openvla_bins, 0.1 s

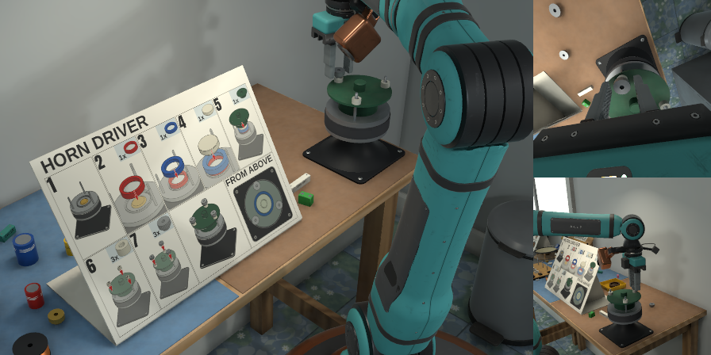R 145 -218 1411, 0 82 58, 84 -31 44, 35. Base. Camera 818, 0 -82 -58

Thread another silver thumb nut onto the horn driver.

126 124 124 128 121 123 82 128 128 128
